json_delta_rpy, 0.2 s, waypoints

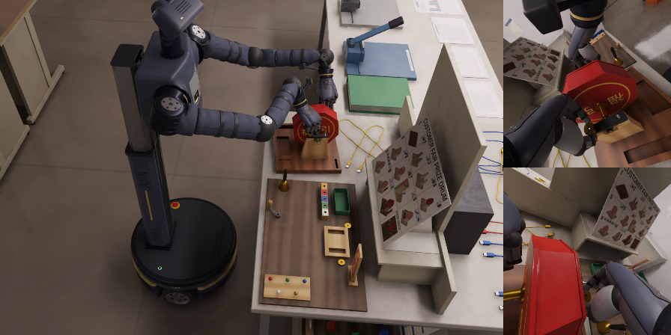R 569 99 177, 0 -1 -100, 83 -56 1, 9, tips 16 30 124, 16 63 125, 7 45 62, -10 42 56, -22 41 51. L 616 255 177, -1 0 -100, -22 98 0, 10, tips 16 -29 124, 15 -63 125, 7 -45 62, -11 -43 56, -22 -41 51. Base. Camera 425 -1412 1535, -4 69 -73, 100 8 2

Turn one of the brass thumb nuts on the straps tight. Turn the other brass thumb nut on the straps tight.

{"right": {"position": {"x": -0.7, "y": 0.4, "z": -0.1}, "rotation": {"roll": -0.1, "pitch": 0.1, "yaw": 0.0}, "grip": 0.00, "thumb": {"thumb_x": 0.0, "thumb_y": 8.0, "thumb_z": -2.0}, "index": {"index_x": 1.0, "index_y": -9.0, "index_z": -2.0}, "middle": {"middle_x": 0.0, "middle_y": 0.0, "middle_z": -0.1}, "ring": {"ring_x": -0.1, "ring_y": 0.2, "ring_z": -0.3}, "little": {"little_x": 0.4, "little_y": -0.1, "little_z": 0.5}}, "left": {"position": {"x": 0.2, "y": -0.2, "z": 0.4}, "grip": 0.00, "thumb": {"thumb_x": -1.0, "thumb_y": -9.0, "thumb_z": -2.0}, "index": {"index_x": 2.0, "index_y": 9.0, "index_z": -2.0}, "middle": {"middle_x": 0.0, "middle_y": -0.1, "middle_z": 0.0}, "ring": {"ring_x": -0.2, "ring_y": -0.2, "ring_z": -0.4}, "little": {"little_x": 0.7, "little_y": 0.8, "little_z": 0.0}}}
